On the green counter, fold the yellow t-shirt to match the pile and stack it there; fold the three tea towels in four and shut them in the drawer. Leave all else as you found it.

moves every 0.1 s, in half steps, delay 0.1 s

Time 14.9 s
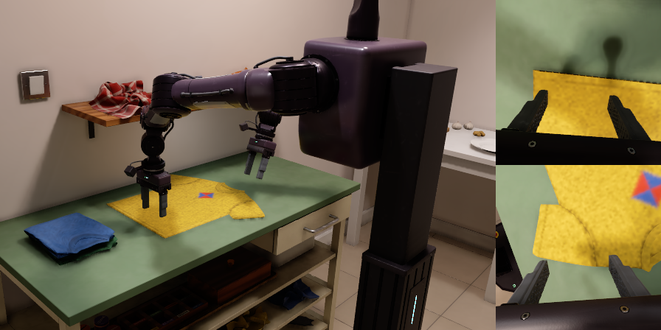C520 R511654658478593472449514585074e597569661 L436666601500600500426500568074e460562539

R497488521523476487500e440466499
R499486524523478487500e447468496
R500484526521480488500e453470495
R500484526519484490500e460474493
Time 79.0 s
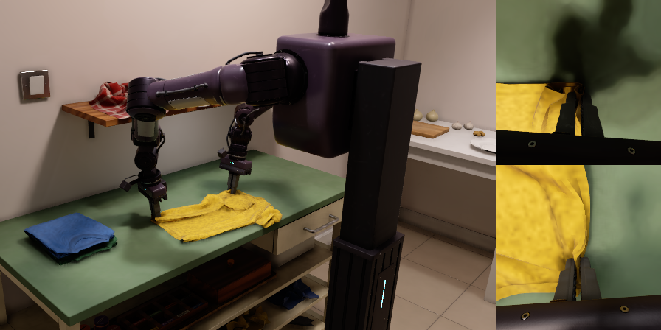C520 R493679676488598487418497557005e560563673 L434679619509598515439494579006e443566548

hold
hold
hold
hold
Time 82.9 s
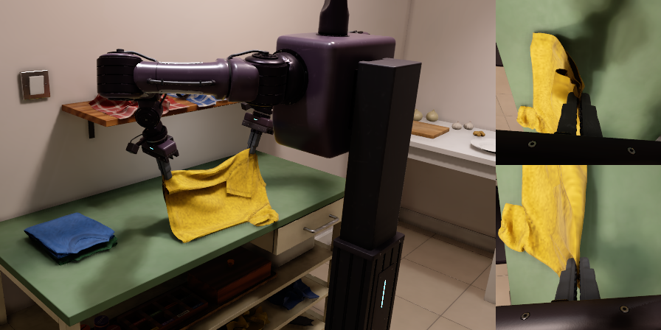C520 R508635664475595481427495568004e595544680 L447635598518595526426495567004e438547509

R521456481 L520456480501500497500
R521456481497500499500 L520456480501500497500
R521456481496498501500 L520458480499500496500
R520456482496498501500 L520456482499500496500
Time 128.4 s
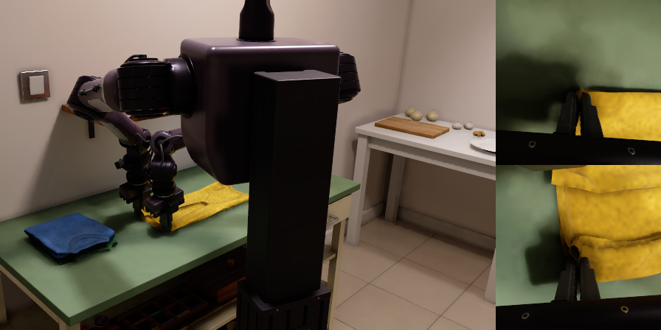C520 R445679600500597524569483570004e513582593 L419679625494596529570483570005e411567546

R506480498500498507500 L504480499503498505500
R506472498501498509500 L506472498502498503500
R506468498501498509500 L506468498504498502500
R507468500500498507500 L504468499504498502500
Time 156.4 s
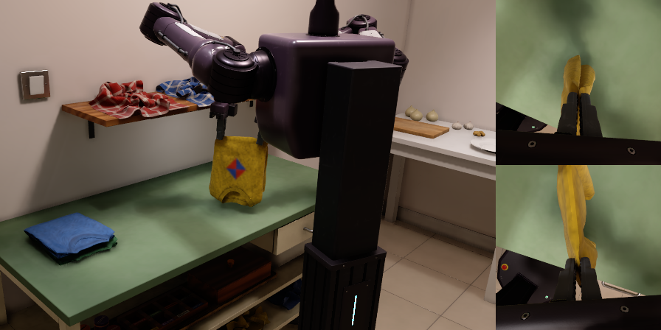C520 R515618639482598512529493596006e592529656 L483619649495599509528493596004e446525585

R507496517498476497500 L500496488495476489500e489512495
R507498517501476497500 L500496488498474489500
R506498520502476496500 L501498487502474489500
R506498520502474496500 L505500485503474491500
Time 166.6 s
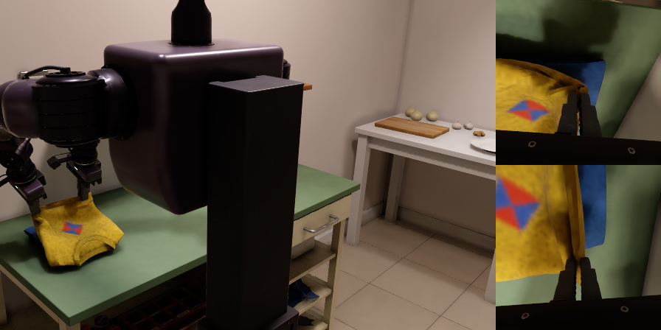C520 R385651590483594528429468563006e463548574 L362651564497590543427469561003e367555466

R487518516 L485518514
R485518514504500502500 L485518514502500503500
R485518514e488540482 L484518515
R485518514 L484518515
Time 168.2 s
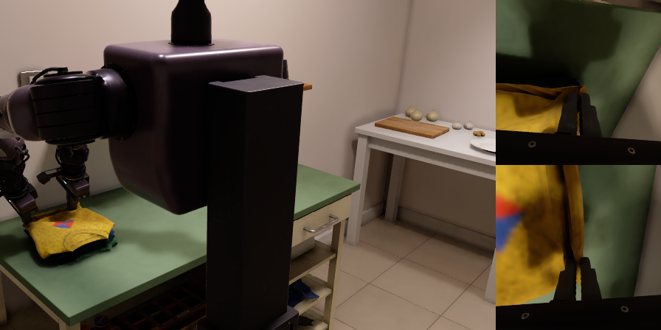C520 R373665601480592533431463561006e452567558 L350665575493589546428464559003e377566480

hold
hold
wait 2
R508494497 L502494496
R509492496 L504492495
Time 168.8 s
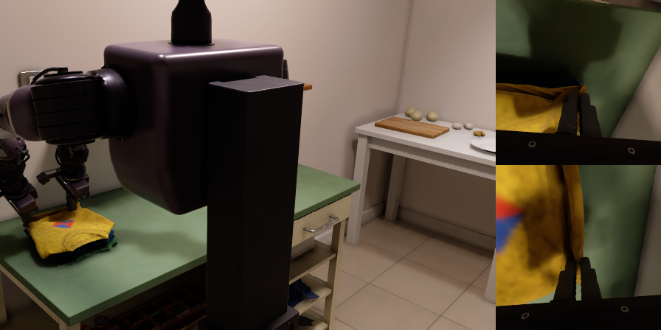C520 R373665601480592533431463561006e452567557 L350665575493589546428464559003e377566480

R511488495 L506488494
R513484494 L507484493
R514480493e510496519 L512480492
R515480490e512494518 L511478491
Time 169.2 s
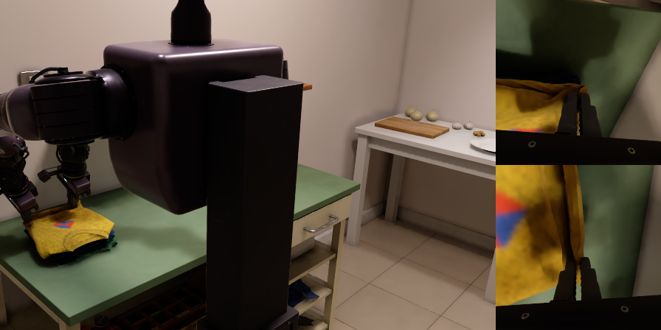C520 R374662600480592534431462561006e454564561 L351662574493589546428463559003e375565478

R515480490 L512478490
R515476490499500498500 L514478488
R517476486 L515478486499500498500
R516474485499500498500 L515474486498500497500
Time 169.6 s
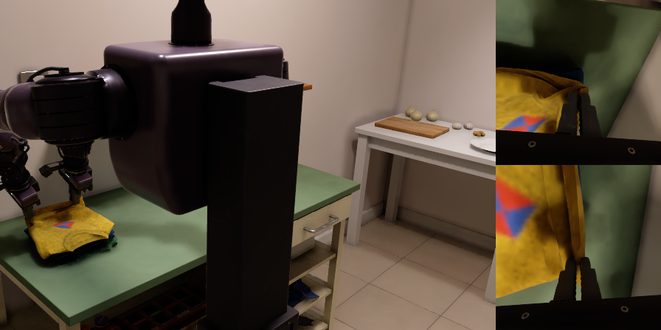C520 R377658598480592533430463562006e457560567 L353658572493589546428464559003e372561474

R521472484498500497500 L518472483
R521470481 L520470482499500498500
R522470483497500499500 L521470481497500499500e493478493
R521470481497500499500 L523470480497500499500
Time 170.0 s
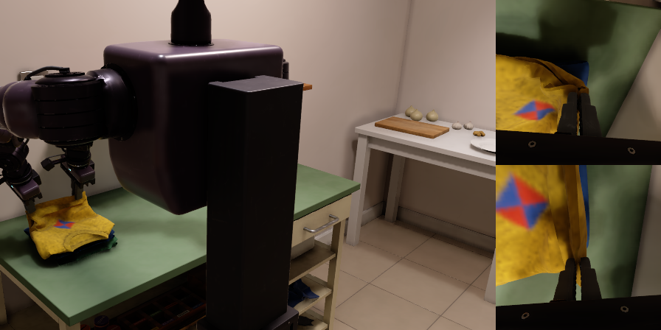C520 R380652594481593532430465562006e460555572 L356652569494589545427466560003e369558470

R524470482498500497500 L523468480499502498500
R525468479 L522468478498502497500
R523468477498500497500 L522468478
R523468480 L523468480499500498500
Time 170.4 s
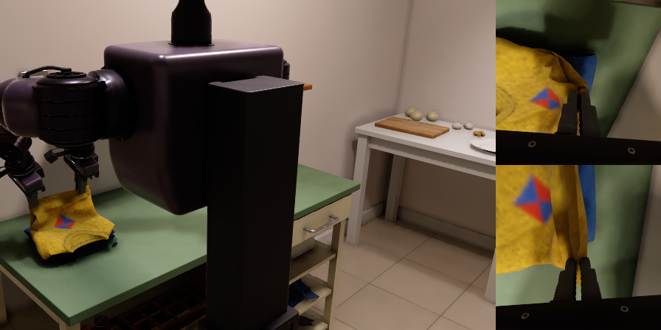C520 R385645590483594530430467563006e464551576 L361645565496590543427468561003e367552466

R523468480 L523468480499500498500
R524470482499500498500e506478506 L523470480496500498500
R525470479496500498500 L523470480496500498500
R523470480493500497500 L523472480496500498500
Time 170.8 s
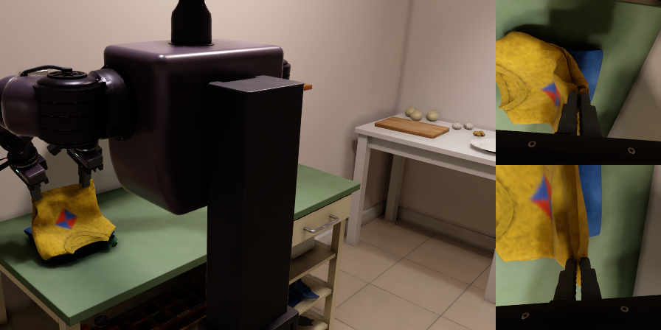C520 R389638586484594529429468563006e468546579 L366639560497591542427470561003e365549461

R525470479493500497500 L523470480496500498500
R525470479494500499500 L525468479498502497500
R526468478494500499500 L525468476497502495500
R525468476494500499500 L525468476495500496500
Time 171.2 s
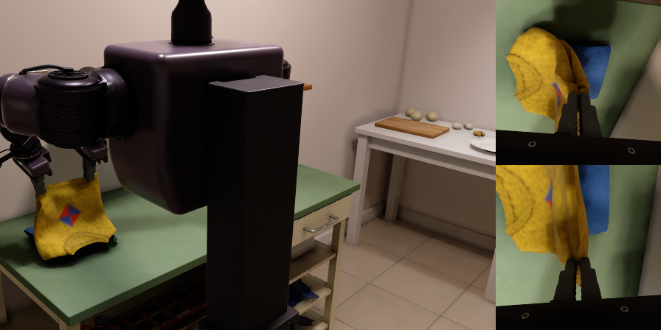C520 R394632582485596525429472564006e472542581 L370632556500592540427473562003e364545458

R523468477496500498500 L526468478496500498500e501480497
R525470479496500498500e508478502 L525470479496500498500
R526472478493500497500e510468501 L523470477496500498500
R526472478493500497500e513470501 L523472477496502498500
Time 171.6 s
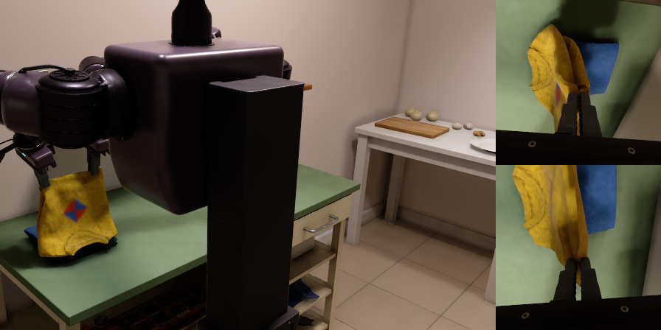C520 R399625577486597522428475565006e475538583 L375626551501593537426476563003e363541455

R525472479494500499500e513472501 L525474479496502498500
R523474480494500499500e511468498 L525474479495500496500
R523476480493498500500e512464497 L523474480495500496500
R525476479491498501500e516470499 L523476480495500496500
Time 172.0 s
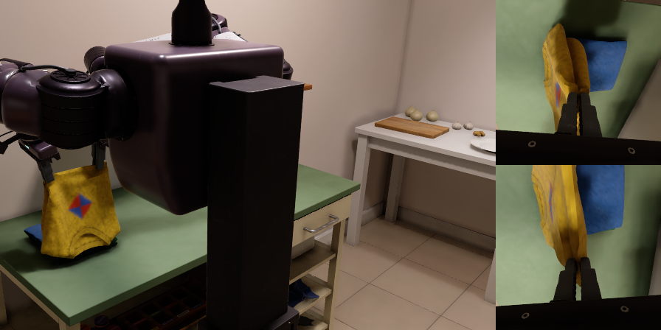C520 R404620572487598517428479566006e479530583 L380620547504594534426480564003e363538452

R526474478490500499500e522480505 L526476478
R529476479490500499500e524490508 L526474478494500499500
R527476480491498501500 L526476478493502497500
R526478481491500501500 L527476482493502497500
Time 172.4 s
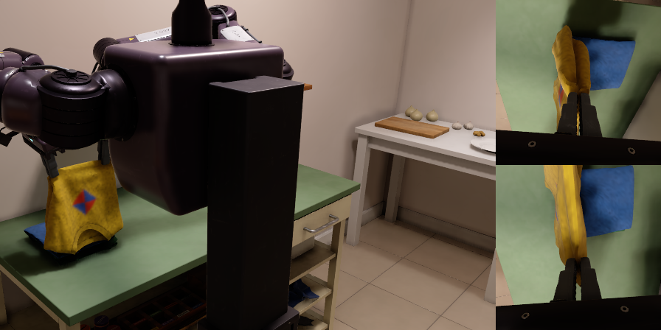C520 R409615568486599510428483567006e485525584 L385615542505595531426483565003e363536450

R522480483490500499500 L522480483495500496500
R519484485491498501500 L521484484495500496500
R516488487491498501500 L514488488495500496500
R511490491491500501500 L511492491494502499500
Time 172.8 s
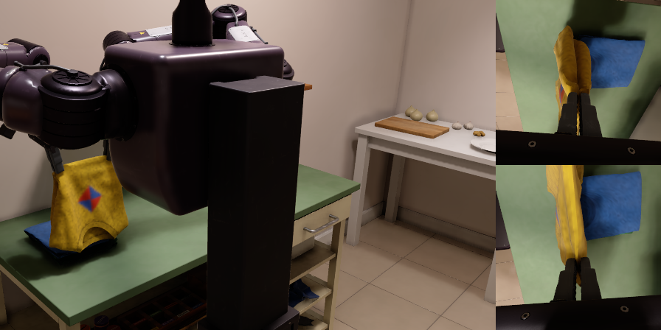C520 R414611564485599503427487567006e491524587 L390611539508596527426488566003e363534450

hold
R503498498497500499500 L503498498499500498500
hold
hold
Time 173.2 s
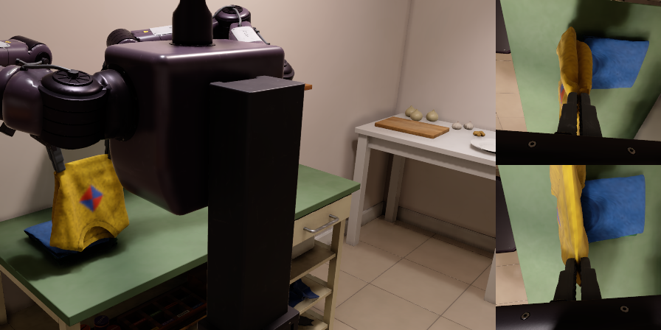C520 R414610564485599500427489568006e493525588 L391610538509596525426490567003e364533450

hold
hold
hold
hold
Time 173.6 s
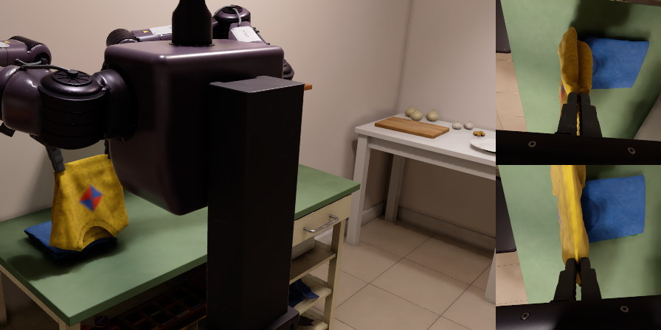C520 R414610564485599500427489568006e493525588 L391610538509596525426490567003e364533450

hold
hold
hold
hold
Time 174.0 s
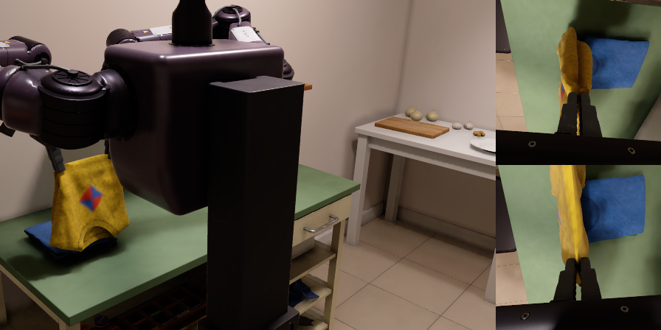C520 R414610564485599500427489568006e493525588 L391610538509596525426490567003e364533450

hold
hold
B501497498
B502490492
R503500501 B502481483
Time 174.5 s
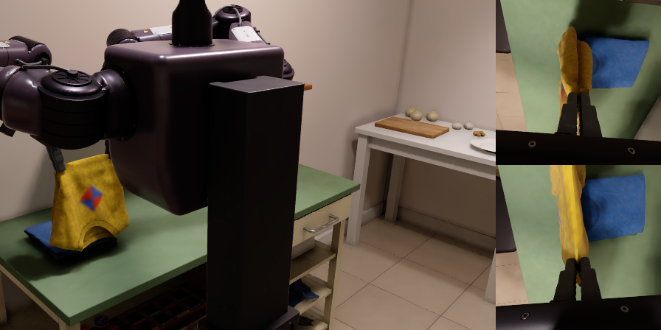C520 R415610564485599500428489568006e493525588 L391610539510596525426490567003e364533451

B503472475
B505464467
B506456461
B506450455
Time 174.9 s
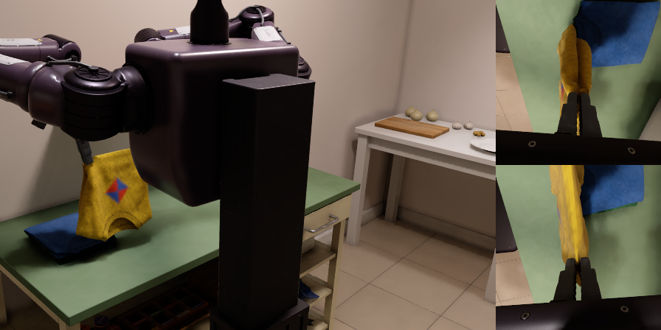C520 R432610581485599501434489574006e509525597 L406610558512596524432490573003e370533470

B506445451
B506442447
B506439445
B507438444
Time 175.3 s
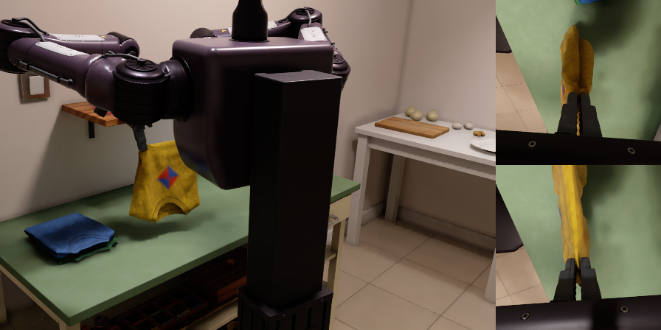C520 R466610608486599503446489583006e543525611 L437610589515596522444490583003e387533506

B507437444
B506439446
B506443449
B506448453
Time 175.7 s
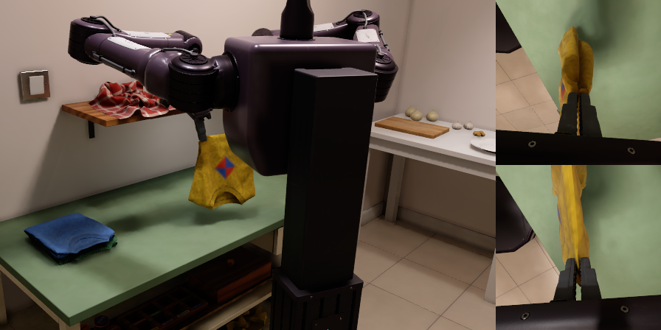C520 R508610631486599505461490591006e584525620 L476610617518596519459490591003e412533543

B506453458
B505460464
B504468471
B503476478
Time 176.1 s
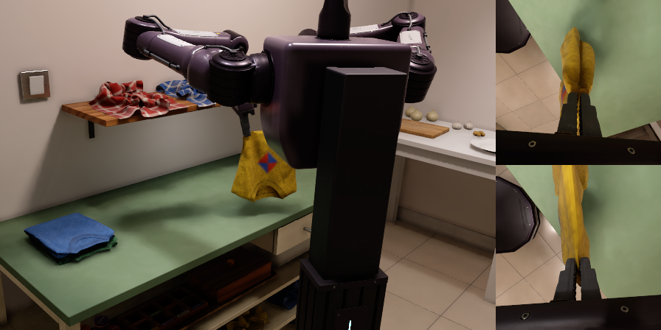C520 R541610643487599507472489596006e617525623 L507610633520596517471490595003e436533569

B502485486
hold
hold
hold
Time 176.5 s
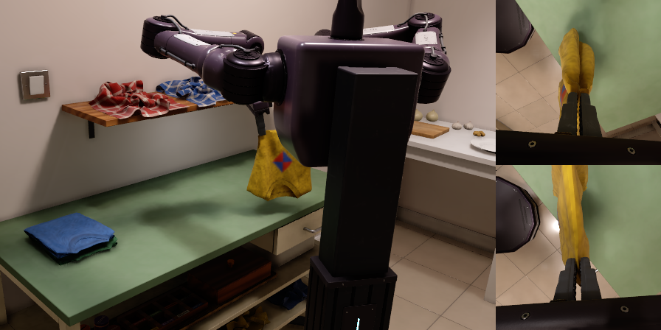C520 R550610645487599508476489596006e628525623 L516610637521596516474490596003e445533577

hold
hold
hold
hold
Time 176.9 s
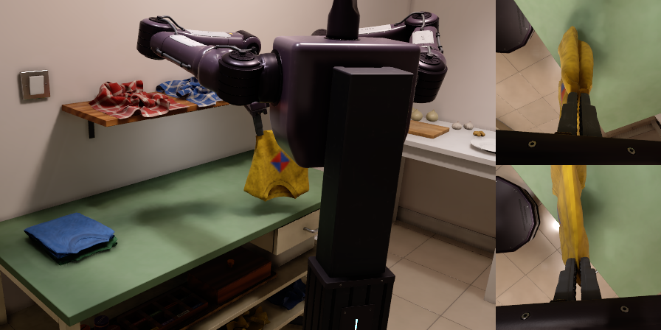C520 R549610645487599508476489596006e628525623 L515610636521596516474490596003e445533577

hold
hold
hold
hold
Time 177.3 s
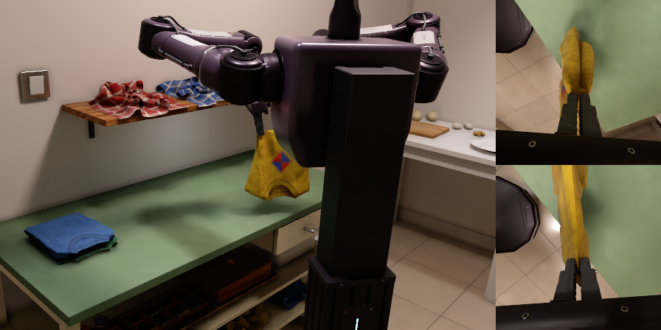C520 R549610645487599508476489596006e628525623 L515610636521596516474490596003e445533577

hold
hold
hold
hold
hold
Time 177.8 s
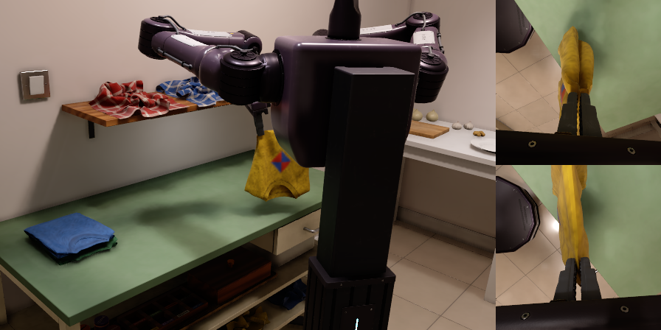C520 R549610645487599508476489596006e628525623 L515610636521596516474490596003e445533577

hold
hold
R500500500501508502500 L499500503499508503500
R501500502501516504500 L500500507502516506500
R502500506501518504500 L500500514502518506500
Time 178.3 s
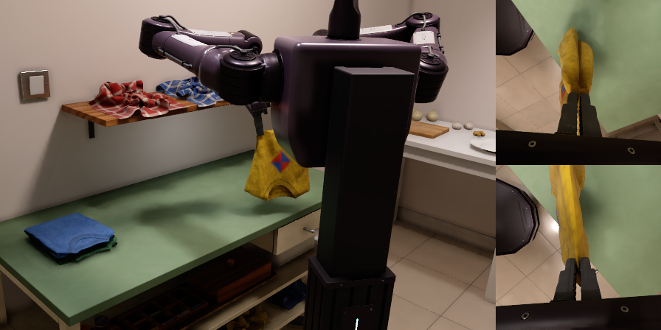C520 R549610645487599509480489597006e628525623 L515610637521597515478490597003e446533578

R501502509501520504500 L498502523500518507500
R500502512501520504500 L498502533500518507500
R502502513501518504500 L498502537503518508500
R500504514501518504500 L498504540503518508500
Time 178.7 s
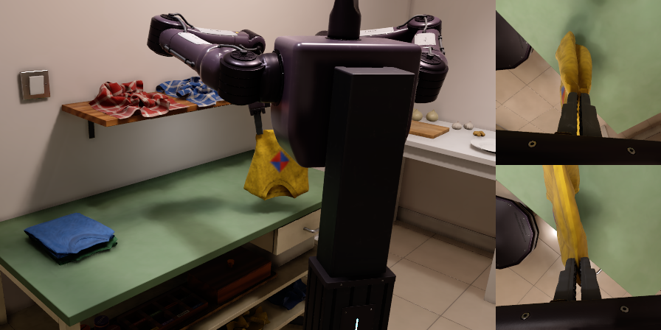C520 R549611648485598511494488599006e629527623 L515611643518598512492489599003e450532582

R501504516501520504500 L499504542502520506500
R501504516502520503500 L498502544502520506500
R500504514502518503500 L499504546503518508500
R497506514501518504500 L501504545503518508500
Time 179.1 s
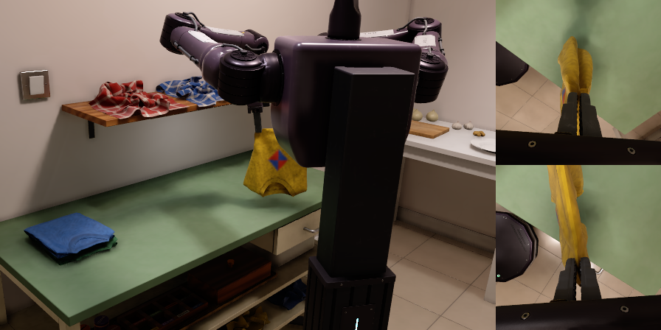C520 R549612652484598514509488599005e630528623 L514612654514598511508488599003e458530588

R497506514501520504500 L499504542502518506500
R498506511501520504500 L501504538502518506500
R496504508501518504500 L500504533503518508500
R494504506502518503500 L503504529503518508500
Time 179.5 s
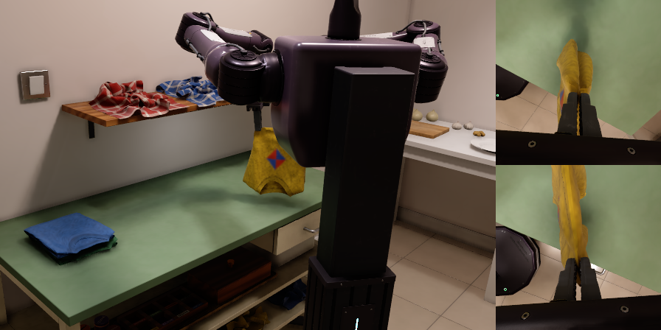C520 R548614656483597516524488596005e630530624 L515614663511599510522488597003e467530593

R493504504503518501500e482498505 L503502529504518507500e544496516
R492502505503518501500 L505504530506518506500
R492502505503518501500 L504502531506518506500
R492504505500518500500 L504504528505518504500
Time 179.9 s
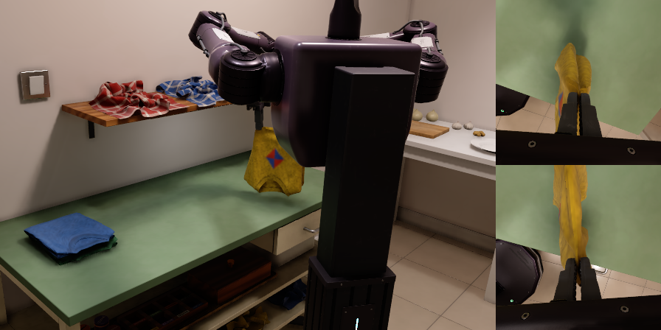C520 R547615657484597520537487592005e628530624 L515615671507599512536487592003e476529596

R492504505501518502500 L505504530506518506500
R492504505503518501500 L507504529506516506500
R493504504503518501500 L506504527504516507500
R493504504503518501500 L505504523504518507500
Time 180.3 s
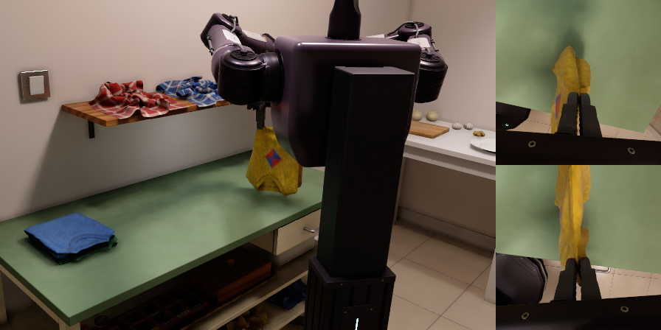C520 R545616659487596523549486586005e624532626 L517616678505599514548485586003e484531599

R492506503502518499500 L506506520506518506500
R494506502502520499500 L504506517506518506500
R494504502503520501500 L500506512505518504500
R497504499503518501500 L500506507505518504500
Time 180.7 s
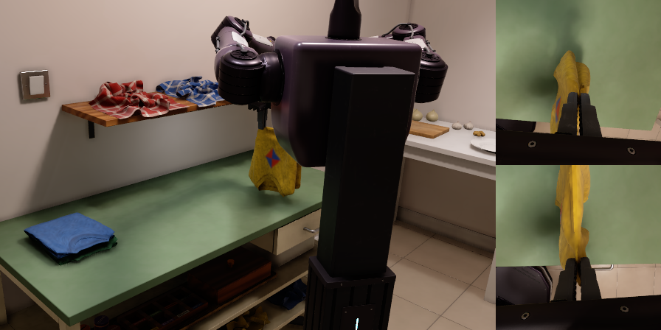C520 R544618661490596526561485578005e620533627 L518618683502598517560485578003e491532600

R498506497503516501500 L498506504504516507500
R495508496501510502500 L496508498
R495508492498504501500 L495508492499502503500
R491508487497500502500 L490508485
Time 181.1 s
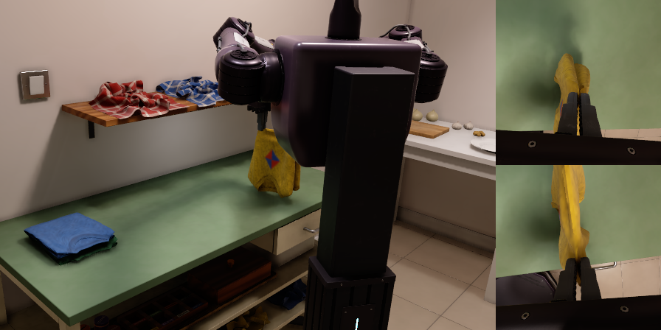C520 R543620660492596527569485571005e618534627 L518620684501598519568486572003e493533601

R486508483 L487510480498500501500
R481510479498500501500 L481510479498500501500
R479512475497500502500 L479510475497500502500
R478512474e482504502 L477512472
